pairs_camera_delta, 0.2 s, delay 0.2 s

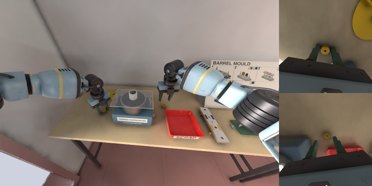R 158 37 583, -3 74 67, 99 -5 9, 49. L -227 110 590, 0 78 62, 70 -45 56, 39. Base. Head 2 39. Camera 467, 0 -78 -63

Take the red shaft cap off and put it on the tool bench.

R: position x=-35 y=-61 z=-62 rotation rx=+7.3 ry=-7.6 rz=-2.4 grip=+11 | L: position x=+0 y=+0 z=+0 | base forward=+0 left=+0 turn_left=+0.0
